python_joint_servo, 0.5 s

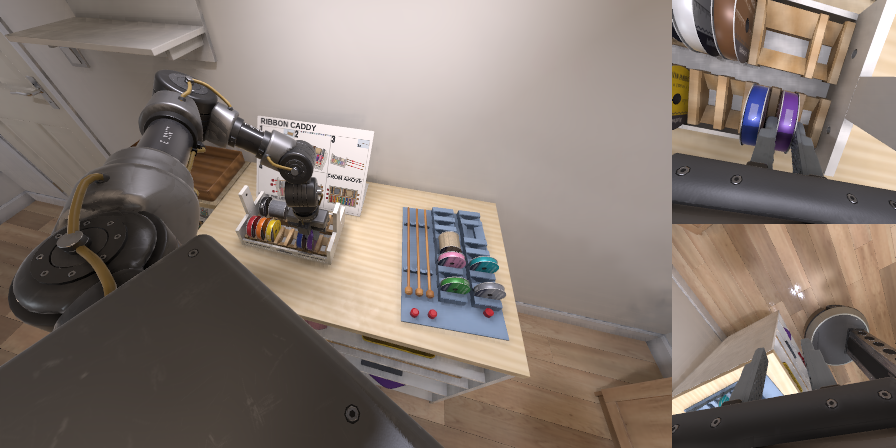R joints 130 56 -129 116 -77 17 44, 446 -415 313, 0 0 -100, -98 -18 0, 40. L joints 90 59 -122 114 -58 -21 -14, 430 414 81, 13 6 -99, 42 -91 0, 18. Torso joints 835. Base. Head 40 50. Camera 109 49 707, 49 41 -77, 64 -77 0
right.servo_j([2.273, 0.974, -2.247, 2.030, -1.346, 0.300, 0.774])
right.gripper.move(0.040)
left.servo_j([1.565, 1.030, -2.131, 1.995, -1.013, -0.360, -0.240])
left.gripper.move(0.018)
torso.move(0.835)
base.move(0.000, 0.000, 0.000)
head.move(0.697, 0.873)

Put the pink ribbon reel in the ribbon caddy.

left.servo_j([1.565, 1.029, -2.131, 1.994, -1.013, -0.360, -0.239])
left.gripper.move(0.033)
head.move(0.695, 0.873)
